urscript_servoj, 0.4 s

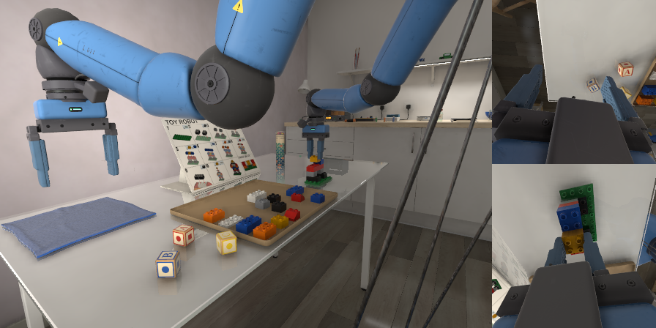R joints 27 28 66 0 -95 56, 546 -456 103, 0 0 -100, -99 -11 0, 30. L joints 20 19 96 0 -115 -20, 509 373 183, 0 0 -100, 0 -100 0, 94. Torso joints 714. Base. Camera -17 484 276, 70 -69 -19, -70 -71 -3
servoj([0.4752, 0.4971, 1.1544, -0.0008, -1.6553, 0.9819]) # right
rq_move(173) # right
servoj([0.3510, 0.3292, 1.6722, -0.0001, -2.0016, -0.3510]) # left
rq_move(0) # left
set_torso([0.714])
set_base([0.000, 0.000, 0.0000])

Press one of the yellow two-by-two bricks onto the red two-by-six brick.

servoj([0.4783, 0.5022, 1.0944, -0.0007, -1.5994, 0.9790]) # right
rq_move(251) # right
servoj([0.3499, 0.3302, 1.6703, -0.0006, -2.0011, -0.3501]) # left
